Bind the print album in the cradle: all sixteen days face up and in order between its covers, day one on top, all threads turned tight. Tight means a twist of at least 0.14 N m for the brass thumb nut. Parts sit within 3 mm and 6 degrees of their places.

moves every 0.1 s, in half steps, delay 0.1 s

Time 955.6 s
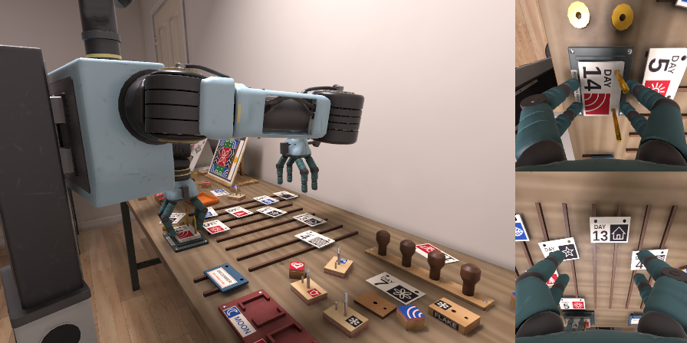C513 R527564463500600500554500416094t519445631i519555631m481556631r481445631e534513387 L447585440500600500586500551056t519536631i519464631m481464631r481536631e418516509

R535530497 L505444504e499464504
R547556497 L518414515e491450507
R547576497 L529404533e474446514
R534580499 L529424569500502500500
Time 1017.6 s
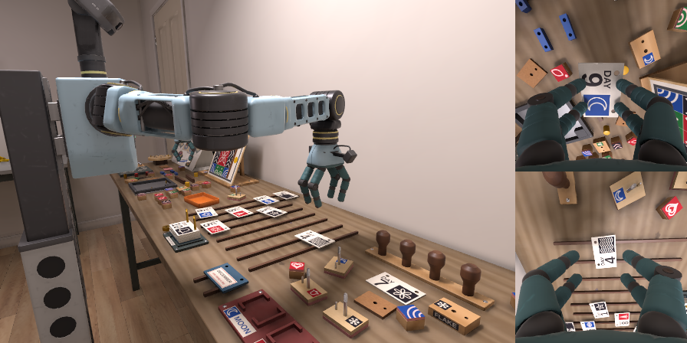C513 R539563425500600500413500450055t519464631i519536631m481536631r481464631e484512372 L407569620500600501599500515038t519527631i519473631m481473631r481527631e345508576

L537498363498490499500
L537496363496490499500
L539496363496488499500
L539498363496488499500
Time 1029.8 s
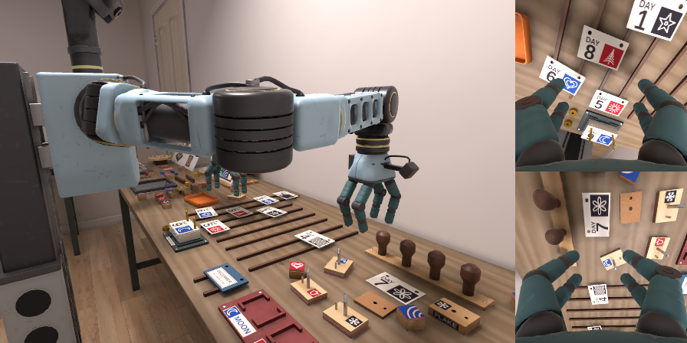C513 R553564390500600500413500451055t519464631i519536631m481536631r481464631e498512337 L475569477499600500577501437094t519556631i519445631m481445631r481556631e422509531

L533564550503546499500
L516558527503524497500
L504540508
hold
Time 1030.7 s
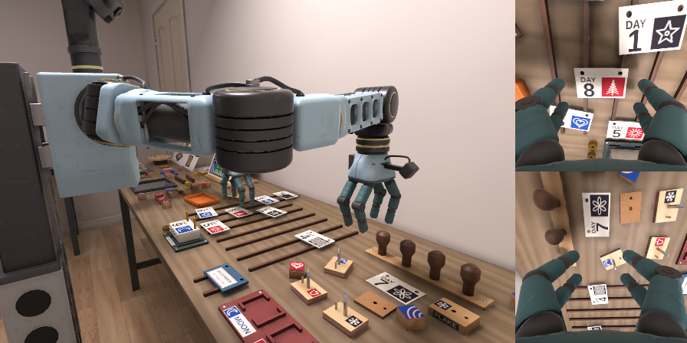C513 R553564390500600500413500451055t519464631i519536631m481536631r481464631e498512337 L481581485500600501558501418094t519556631i519445631m481445631r481556631e421514531

L497538497
L497554497
L496556499
L497540501
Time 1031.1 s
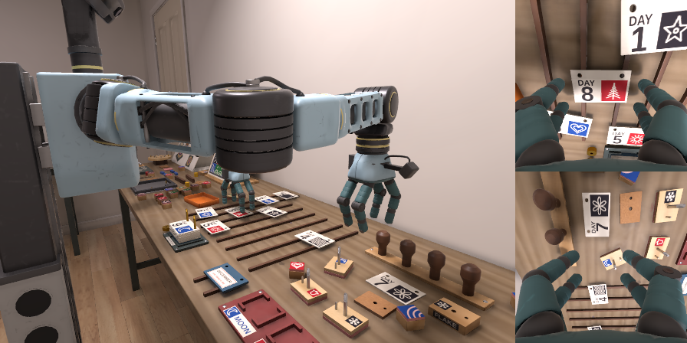C513 R553564390500600500413500451055t519464631i519536631m481536631r481464631e498512337 L481586485500600501558501418094t519556631i519445631m481445631r481556631e422516530

L497522501t500495500i500505500m500505500r500495500
hold
L497502501t500495500i500505500m500505500r500495500
Li500505500m500505500r500495500
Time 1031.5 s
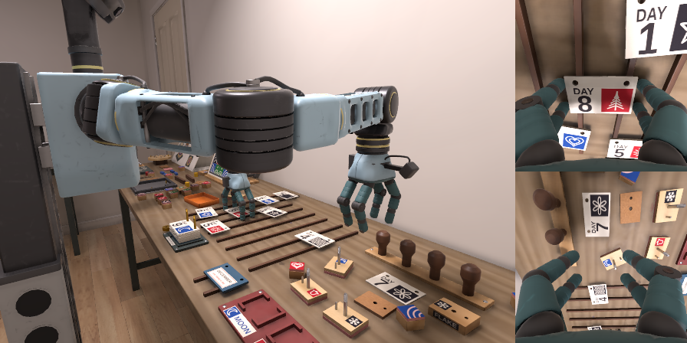C513 R553564390500600500413500451055t519464631i519536631m481536631r481464631e498512337 L481592485500600501558501418089t519553631i519448631m481447631r481554631e422519530

Lt500499500i500499500m500501500r500494500
Lt500497501i500502501m500502501r500497501
Lt500493501i500508501m500508501r500492501
L497500501500500500500t500491501i500514501m500513501r500489502
L497496501
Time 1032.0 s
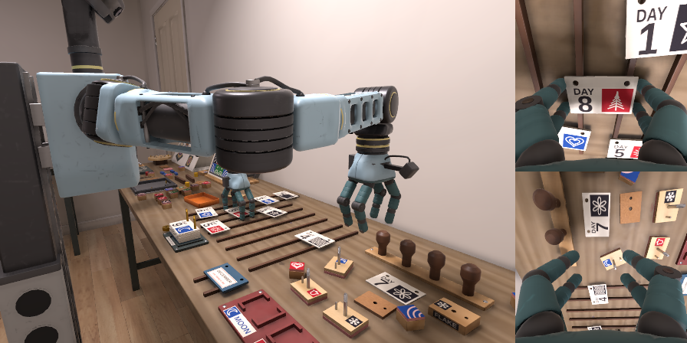C513 R553564390500600500413500451055t519464631i519536631m481536631r481464631e498512337 L481592485500600501558501418086t519551631i519449631m481449631r481552631e422519530

L497472501i500512501
L495442496r500489501
L485410482
L470396464500502500500e503450503
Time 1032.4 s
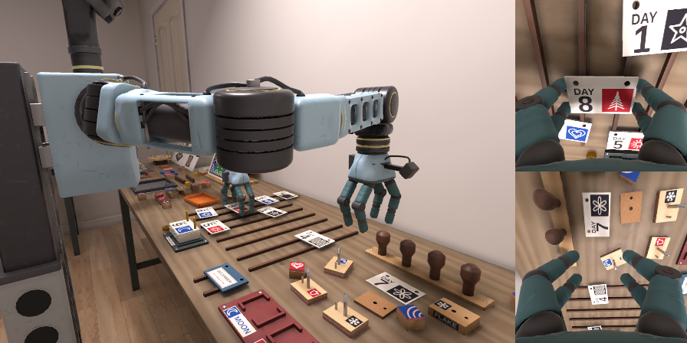C513 R554564390500600500413500451055t519464631i519536631m481536631r481464631e498512337 L481586485500600501558500418085t519551631i519450631m481450631r481551631e421517530

L448410437500504500500
L430438416499506502500
L417468399499506502500
L412488393499506502500
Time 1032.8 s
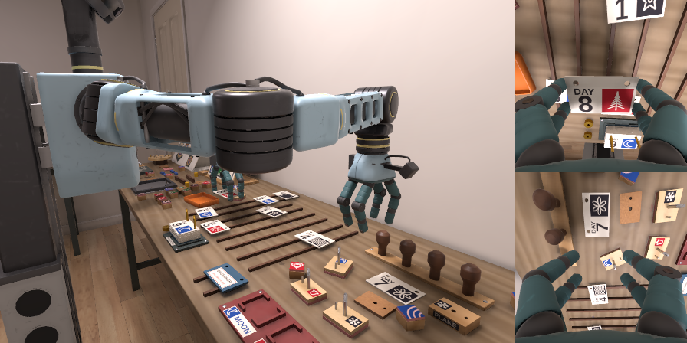C513 R553564390500600500413500451055t519464631i519536631m481536631r481464631e498513337 L472572473501600501556500417085t519551631i519450631m481450631r481551631e422510531

L411496391499506502500
L409500390499506502500
L409500390499506502500
L412502393497506501500
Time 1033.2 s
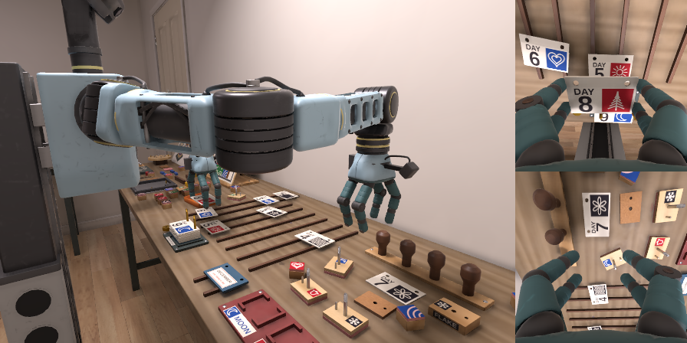C513 R553564390500600500413500451055t519464631i519536631m481536631r481464631e498513337 L458571455500600501553501415085t519551631i519450631m481450631r481551631e428510526

L425504410497506501500
L443506433
L464506462
L483504483
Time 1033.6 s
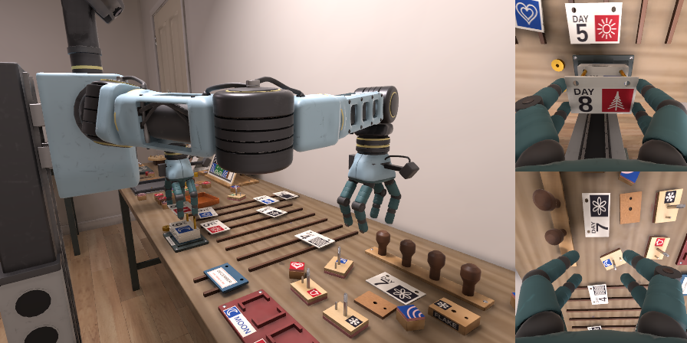C513 R553564390500600500413500451055t519464631i519536631m481536631r481464631e498513337 L446572440500600501551501414085t519551631i519450631m481450631r481551631e436511516

hold
hold
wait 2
L501502503
L502504505
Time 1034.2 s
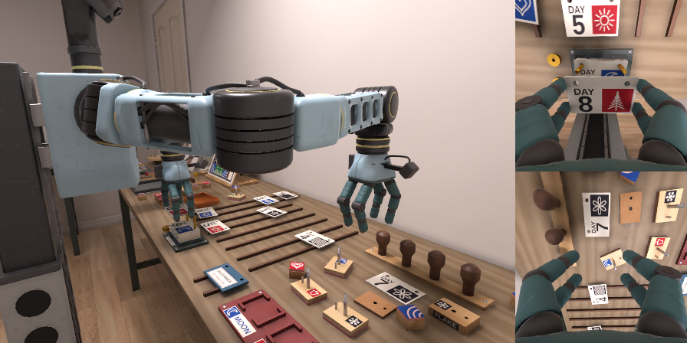C513 R553564390500600500413500451055t519464631i519536631m481536631r481464631e498513337 L445572439500600500550500414085t519551631i519450631m481450631r481551631e437512514

L504508506
L504508506
L504508506
L504508506
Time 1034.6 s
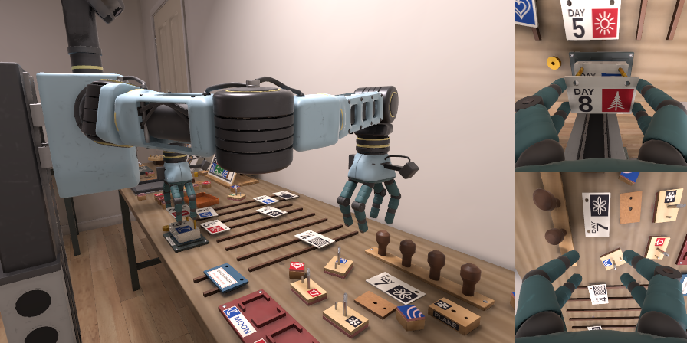C513 R553564390500600500413500451055t519464631i519536631m481536631r481464631e498513337 L446573439500600500551500414085t519551631i519450631m481450631r481551631e437512515

L501510503
L499510502
L497512501
L497512501
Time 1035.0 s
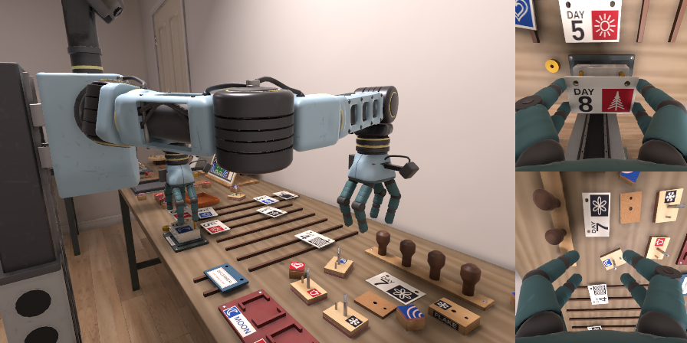C513 R553564390500600500413500451055t519464631i519536631m481536631r481464631e498513337 L447575440500600500550500414085t519551631i519450631m481450631r481551631e436513515

L497512501
L497510501
hold
hold
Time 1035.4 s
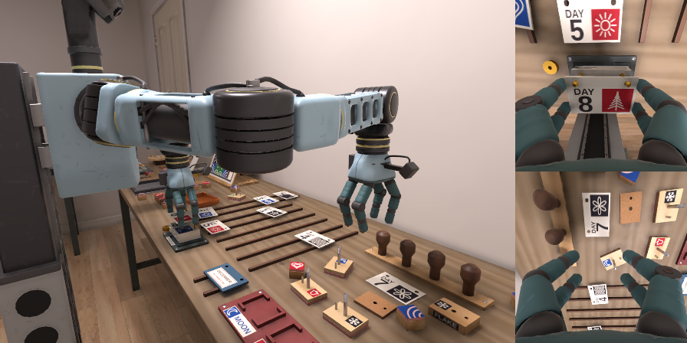C513 R553564390500600500413500451055t519464631i519536631m481536631r481464631e498513337 L447577440500600500550500414085t519551631i519450631m481450631r481551631e436514515

hold
L498512499
L498522499
L497530501
L496528501t500494501i500509501m500509501r500492501
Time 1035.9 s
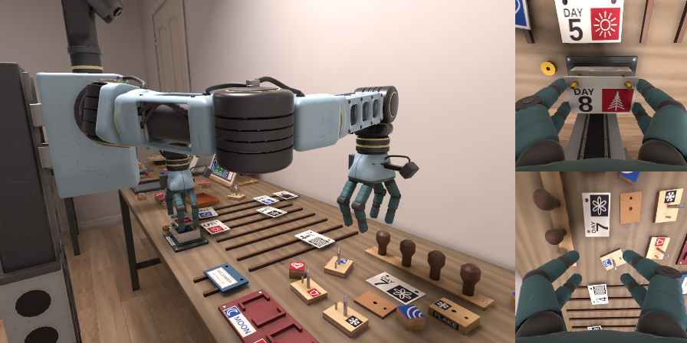C513 R553564390500600500413500451055t519464631i519536631m481536631r481464631e498513337 L447579440500600500550500414085t519551631i519450631m481450631r481551631e436515515

L497522501t500498500i500503500m500503500r500497500
L497514501t500501500i500499500m500499500r500501500
L497506501t500503500i500497500m500497500r500503500
Lt500504500i500496500m500496500r500504500
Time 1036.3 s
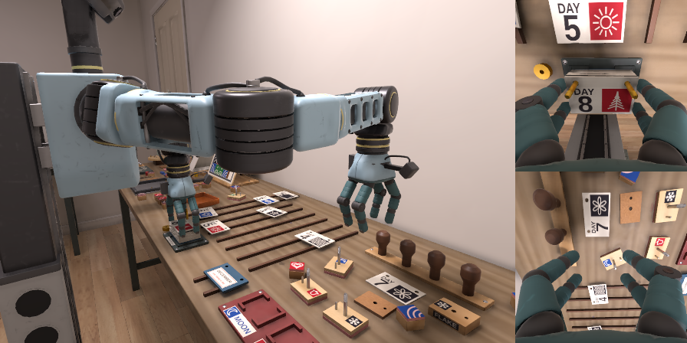C513 R553564390500600500413500451055t519464631i519536631m481536631r481464631e498513337 L447583440500600500550501414087t519552631i519449631m481449631r481552631e436517514

Li500497500m500497500
Lr500501500
hold
R499498497 L498494499m500499500
R508504488 L498476499
R520514473 L497450501
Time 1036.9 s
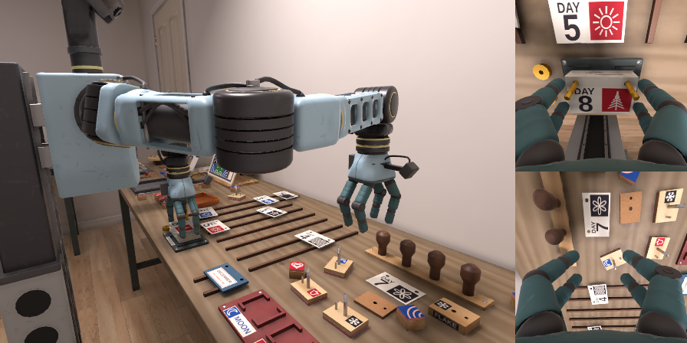C513 R553564390500600500413500451055t519464631i519536631m481536631r481464631e498513337 L447584440500600500550500414094t519555631i519445631m481445631r481555631e436517515

R535530455 L499422510
R541544444 L504406525500502500500
R537562449 L512424557500506500500
R528572463 L518452589500508500500
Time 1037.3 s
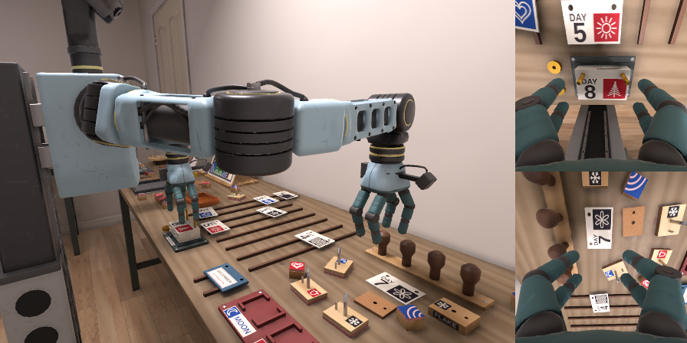C513 R559568383499600501413500451055t519464631i519536631m481536631r481464631e498513337 L447572441500600500550500414094t519555631i519445631m481445631r481555631e435512517

R513568481 L522476614502510501500
R505552493 L523486622502510501500
R498530499 L525490623502510501500
L526492621502510501500
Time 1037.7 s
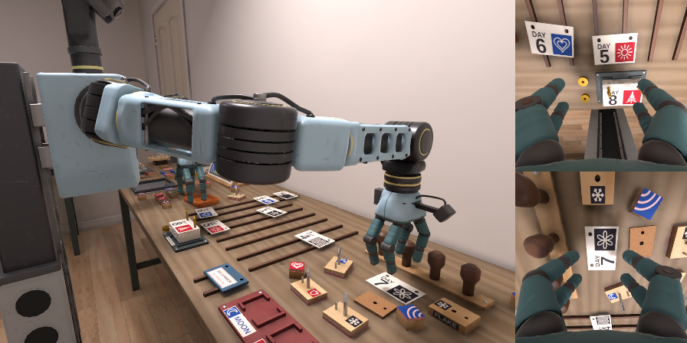C513 R563580379499600500413500451055t519464631i519536631m481536631r481464631e498516338 L451566459500600500545500411094t519556631i519445631m481445631r481555631e423508530

L526492621502510501500
L525492617501508498500
L519494598501508498500
L515494573
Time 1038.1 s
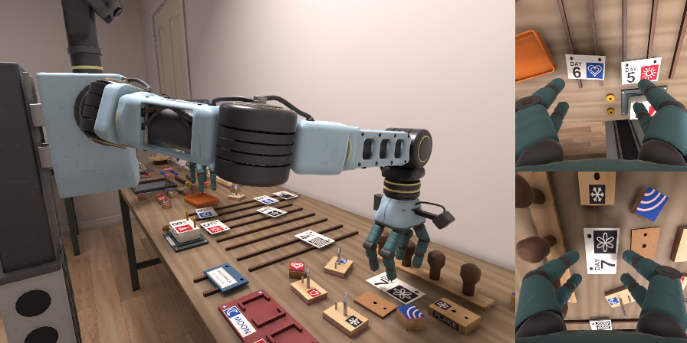C513 R563582378500600500413500451055t519464631i519536631m481536631r481464631e498517338 L456564479500600500540500408094t519556631i519445631m481445631r481555631e408508539

R498498499 L506496542
hold
hold
hold
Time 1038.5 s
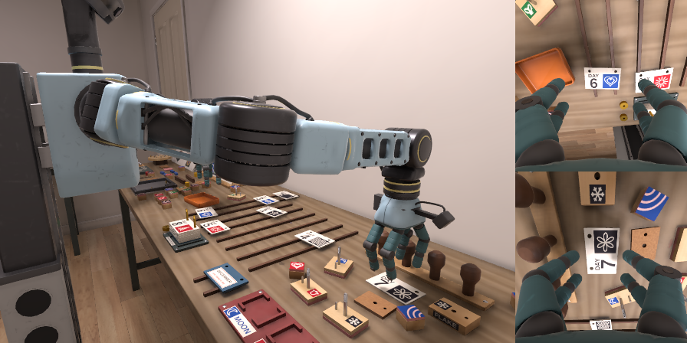C513 R563582378500600500413500451055t519464631i519536631m481536631r481464631e498517338 L458564489500600500538500407094t519556631i519445631m481445631r481555631e402507541

hold
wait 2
R497514501
R498532499
R496546499
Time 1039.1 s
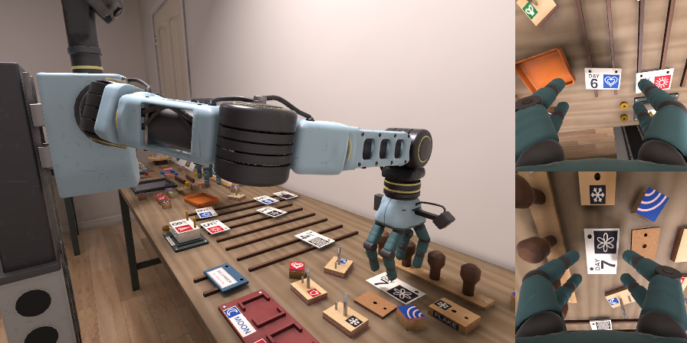C513 R563582378500600500413500451055t519464631i519536631m481536631r481464631e498517338 L458564489500600500538500408094t519556631i519445631m481445631r481555631e402507541

R496548501
R497534501
R497520501t500506500i500494500m500494500r500506500 L497500501
Rt500512500i500488500m500488500r500512500
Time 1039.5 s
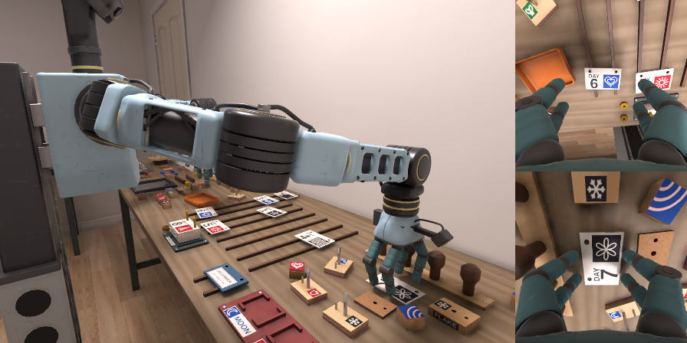C513 R563590378500600500413500451055t519464631i519536631m481536631r481464631e499519339 L458564489500600500538500408094t519556631i519445631m481445631r481555631e402507541

Rt500512500i500488500m500488500r500512500
R498498499t500510500i500489500m500489500r500511500
Rt500502499i500495499m500495499r500505499
Rt500505499i500490498m500491498r500509498
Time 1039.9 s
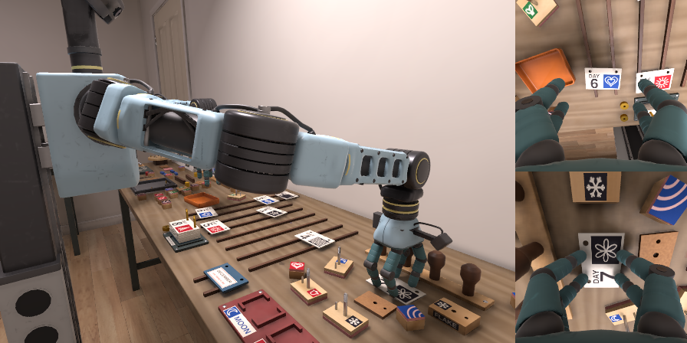C513 R563591378500600500413500451038t519474631i519527631m481527631r481473631e499520339 L458564489500600500538500408094t519556631i519445631m481445631r481555631e402507541

Rt500506498i500490497m500490497r500509497
R498500499
R498496499
R498472499
R498440499
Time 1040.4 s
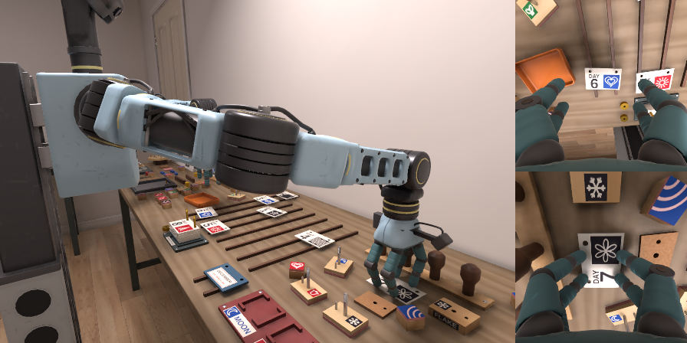C513 R563591378500600500413500451038t519473631i519527631m481527631r481473631e499520339 L458564489500600500538500408094t519556631i519445631m481445631r481555631e402507541

R495404502
R487386508
R459396526
R430422548
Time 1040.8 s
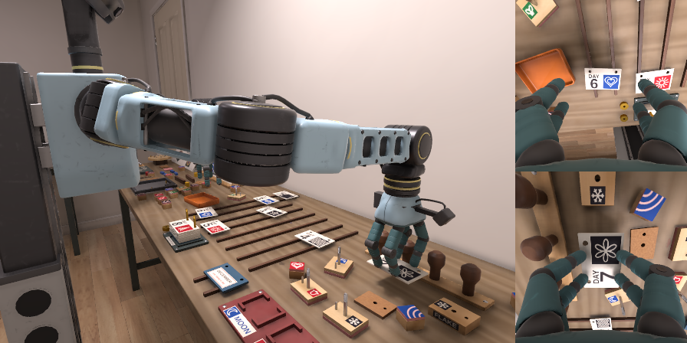C513 R563578378500600500413501451038t519473631i519527631m481527631r481473631e498516337 L458564489500600500538500408094t519556631i519445631m481445631r481555631e402507541

R406456565
R391480574
R386494579
R383498580
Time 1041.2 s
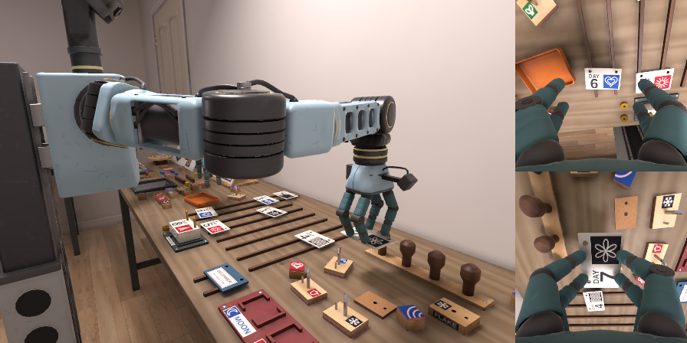C513 R549568388501600500413501451038t519473631i519527631m481527631r481473631e495513333 L458564489500600500538500408094t519556631i519445631m481445631r481555631e402507541

R383500582e506496506
R383500582e512500515 Le503492499
R383500582501498503500
R383500580
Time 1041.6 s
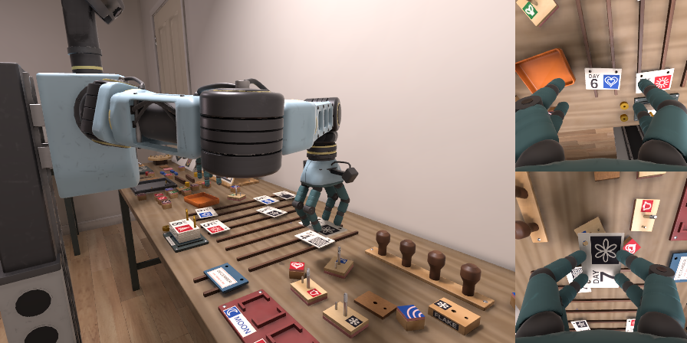C513 R530567401501600500413501451038t519473631i519527631m481527631r481473631e495513333 L458564489500600500538500408094t519556631i519445631m481445631r481555631e402507541

R383500580
R383500580
R383500580
R385500581
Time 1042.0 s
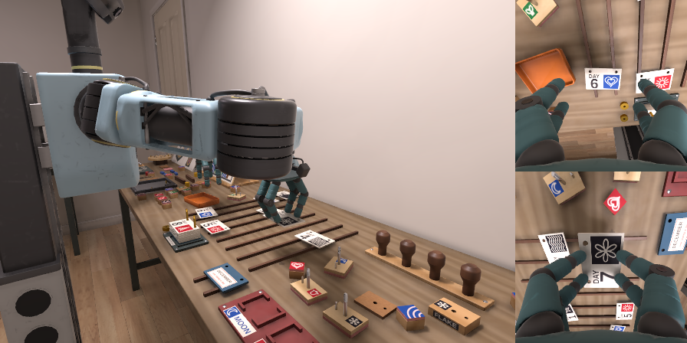C513 R510567415501600500413501450038t519473631i519527631m481527631r481473631e499515339 L458564489500600500538500408094t519556631i519445631m481445631r481555631e402506541

R383500580
R383500580501498503500e535518607
R383500580
R385498581
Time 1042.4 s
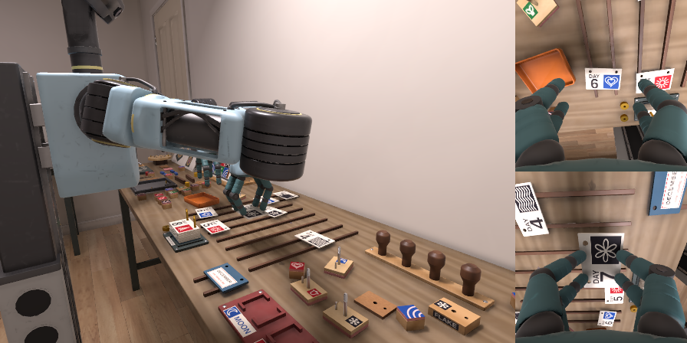C513 R490568429501600500413500450038t519473631i519527631m481527631r481473631e506519355 L458564489500600500538500408094t519556631i519445631m481445631r481555631e402506541

R384500578
R389500576
R406504563
R429506545
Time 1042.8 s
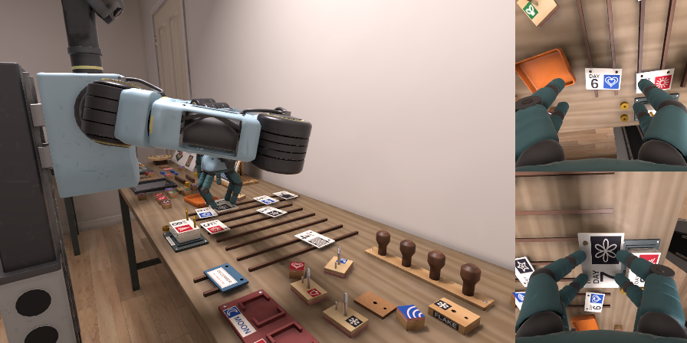C513 R471568442501600500414500450038t519473631i519527631m481527631r481473631e508522377 L458564489500600500538500408094t519556631i519445631m481445631r481555631e402506541

R459506526
hold
hold
hold
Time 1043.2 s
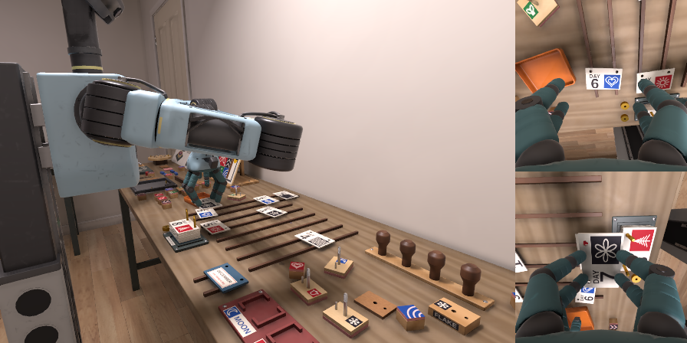C513 R462569449500600500414500450038t519473631i519527631m481527631r481473631e507524388 L458564489500600500538500408094t519556631i519445631m481445631r481555631e402506541

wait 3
R499500497
hold
hold
R481502487500498500500
R462506476
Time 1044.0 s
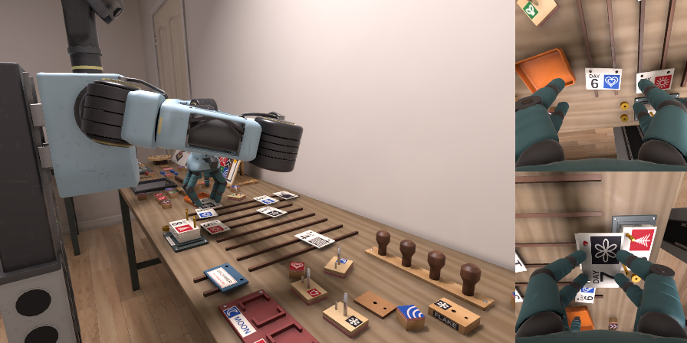C513 R462569449500600500414500450038t519473631i519527631m481527631r481473631e507524388 L458564489500600500538500408094t519556631i519445631m481445631r481555631e402506541

R442508465
R433510462
R437510463
R449508470e497498516
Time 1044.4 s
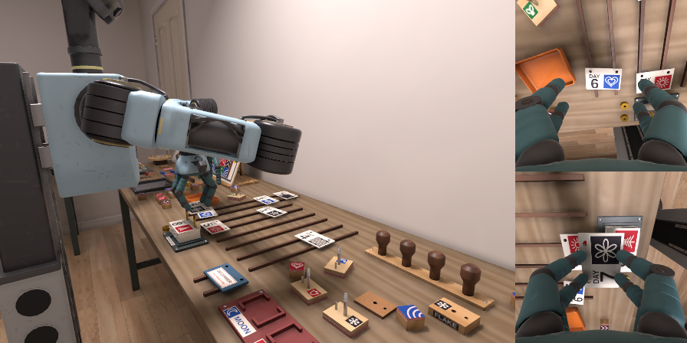C513 R454570444500600501414500449038t519473631i519527631m481527631r481473631e506526389 L458564489500600500538500408094t519556631i519445631m481445631r481555631e402506541

R469504481e498492512
hold
R495500496
hold
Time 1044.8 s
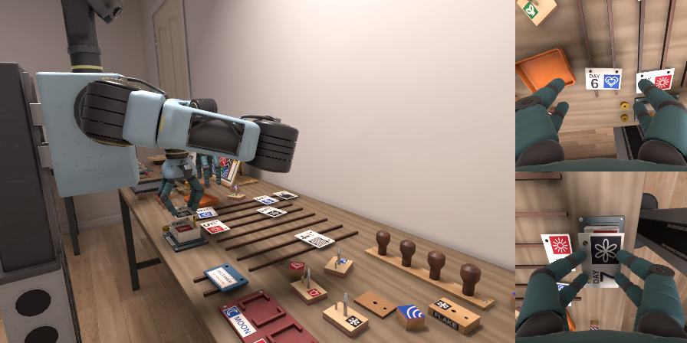C513 R447571440500600500414500449038t519473631i519527631m481527631r481473631e505526392 L458564489500600500538500408094t519556631i519445631m481445631r481555631e402506541

hold
R499502497
R499506497
R499510497
R500512500
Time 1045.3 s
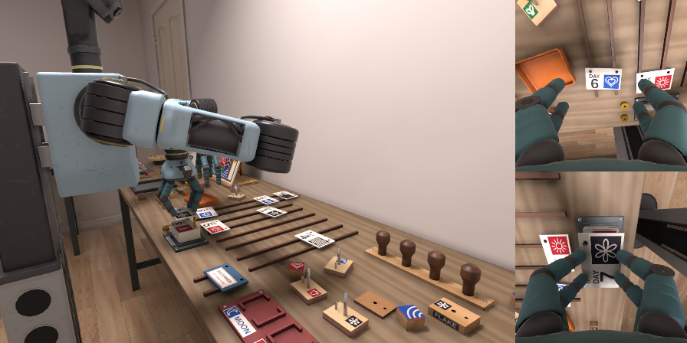C513 R447572440500600500414500449038t519473631i519527631m481527631r481473631e505526392 L458564489500600500538500408094t519556631i519445631m481445631r481555631e402506541

R500514500
R499514497
R499510497
R499506497
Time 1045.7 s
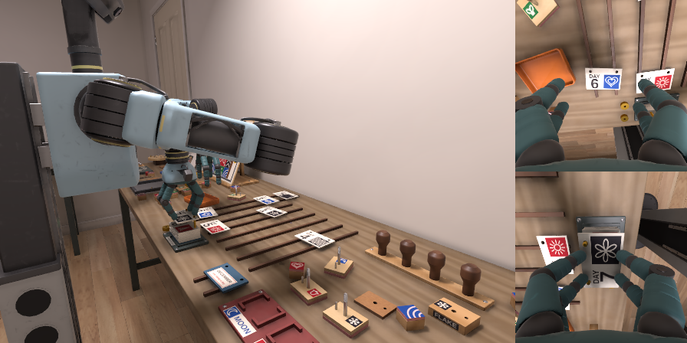C513 R447574440500600500414500449038t519473631i519527631m481527631r481473631e505527391 L458564489500600500538500408094t519556631i519445631m481445631r481555631e402506541

hold
hold
hold
R499518497
R499534497t500506499m500491498
